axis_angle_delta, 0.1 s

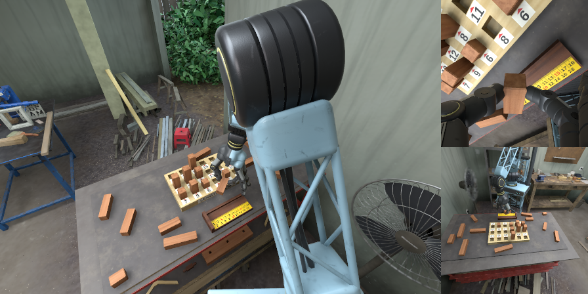R 577 173 165, -9 20 -98, -36 -92 -15, 25, tips 0 -25 175, 30 102 174, 0 23 177, -30 95 176. Base. Camera 24 202 823, 76 -1 -65, -2 -100 0

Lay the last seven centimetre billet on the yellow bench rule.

position: -4.9 1.0 -2.0; rotation: 0.03 0.38 -0.93 25.4; gripper: 1.0; thumb: 0.0 2.9 -1.3; index: 0.0 0.7 -0.4; middle: 0.0 -4.3 -2.3; ring: 0.0 0.0 0.0
base: 0.0 0.0 0.0
